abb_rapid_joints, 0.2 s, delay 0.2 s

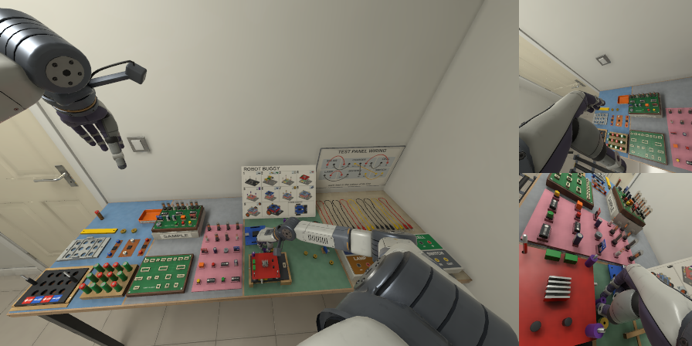R joints 7 55 -36 88 62 -30 -14, 475 -355 23, 0 0 -100, 89 46 0, 1, tips 15 35 125, 16 58 126, 7 44 72, -10 40 63, -22 39 57. L joints 107 12 -74 78 68 -96 61, 613 -8 589, 0 0 -100, -100 0 0, 96, tips 15 12 123, 21 -106 124, 4 -106 125, -13 -107 122, -28 -104 102. Torso joints 859. Base. Camera 120 -53 787, 65 -50 -57, -61 -80 0
T_ROB_R: MoveAbsJ [7.3,54.8,-36.2,87.6,61.8,-30.2,-14.1], vmax, fine, tool0;
T_ROB_R: g_MoveTo 0.9;
T_ROB_R: Set_thumb [15.1,35.0,124.7];
T_ROB_R: Set_index [15.7,57.7,126.1];
T_ROB_R: Set_middle [6.6,44.1,71.6];
T_ROB_R: Set_ring [-10.0,40.1,63.4];
T_ROB_R: Set_little [-21.5,39.2,57.1];
T_ROB_L: MoveAbsJ [106.5,12.2,-73.9,77.7,67.9,-96.4,61.4], vmax, fine, tool0;
T_ROB_L: g_MoveTo 96.0;
T_ROB_L: Set_thumb [15.1,12.0,123.1];
T_ROB_L: Set_index [21.1,-105.7,124.2];
T_ROB_L: Set_middle [4.0,-106.2,125.3];
T_ROB_L: Set_ring [-12.5,-106.9,121.5];
T_ROB_L: Set_little [-28.1,-104.4,102.2];
Set_torso [858.6];
Set_base [0.0,0.0,0.0];

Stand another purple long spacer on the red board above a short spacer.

T_ROB_R: MoveAbsJ [6.5,57.5,-34.6,92.4,60.3,-32.4,-10.0], vmax, fine, tool0;
T_ROB_R: g_MoveTo 0.0;
T_ROB_R: Set_thumb [15.9,43.2,123.2];
T_ROB_R: Set_index [16.8,49.8,124.3];
T_ROB_R: Set_middle [6.6,44.0,68.1];
T_ROB_R: Set_ring [-10.0,40.6,60.4];
T_ROB_R: Set_little [-21.0,40.3,54.9];
T_ROB_L: MoveAbsJ [106.6,12.3,-73.9,77.8,67.9,-96.4,61.5], vmax, fine, tool0;
Set_base [0.1,0.1,0.0];
